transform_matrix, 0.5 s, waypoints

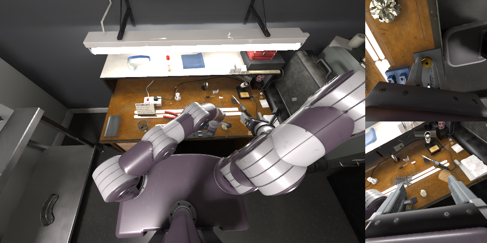R 322 -374 279, 77 -19 -61, -30 -95 -9, 94. L 373 -215 18, 0 0 -100, -91 41 0, 21. Base. Camera 2 -3 870, 48 -3 -88, -5 -100 0
right matrix: 0.566 -0.300 0.768 0.322 -0.250 -0.950 -0.187 -0.374 0.785 -0.086 -0.613 0.279; gripper: 0.094
left matrix: -0.406 -0.914 0.000 0.373 -0.914 0.406 0.001 -0.215 -0.001 0.000 -1.000 0.018; gripper: 0.021
base: 0.000 0.000 0.000

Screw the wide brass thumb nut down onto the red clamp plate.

right matrix: 0.568 -0.301 0.766 0.325 -0.251 -0.950 -0.186 -0.376 0.784 -0.086 -0.615 0.278
left matrix: -0.345 -0.938 -0.004 0.392 -0.938 0.345 0.016 -0.187 -0.014 0.010 -1.000 0.063; gripper: 0.000
